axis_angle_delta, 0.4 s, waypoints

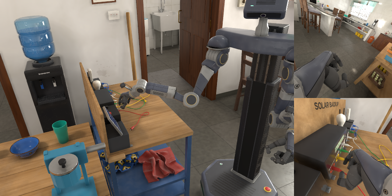R 526 -625 76, 48 -19 -86, -37 -93 0, 13, tips 17 27 106, 17 66 108, 7 44 69, -10 41 61, -22 40 55. L 450 269 151, 58 -58 -57, -71 -70 0, 12, tips 17 -28 107, 18 -67 107, 6 -43 74, -10 -40 66, -22 -40 59. Base. Camera 1265 475 815, -59 -66 -46, -73 69 -6

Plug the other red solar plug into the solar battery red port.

right position: -1.6 9.6 1.5; rotation: 0.00 0.13 0.99 26.9; gripper: 1.2; thumb: 0.0 0.1 0.0; index: 0.0 0.1 0.0; middle: 0.0 -0.1 0.5; ring: 0.0 0.0 0.3; little: 0.0 0.0 0.2
left position: 0.0 0.0 0.0; gripper: 1.3; thumb: 0.0 0.0 0.0; index: 0.0 0.0 0.0; middle: 0.0 0.0 0.0; little: 0.0 0.0 -0.1
base: 0.0 0.0 0.0
